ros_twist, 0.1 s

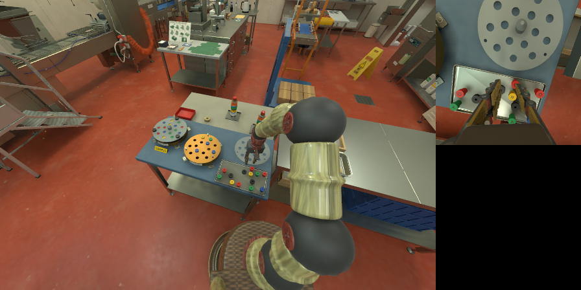R 546 -35 955, 1 0 -100, -8 -100 0, 36. Camera 52 189 1761, 61 -2 -79, -2 -100 0

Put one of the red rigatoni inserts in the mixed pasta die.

twist: {linear: {x: -0.045, y: -0.055, z: -0.068}, angular: {x: 0.00, y: 0.00, z: 0.00}}
gripper: {position: 0.036}
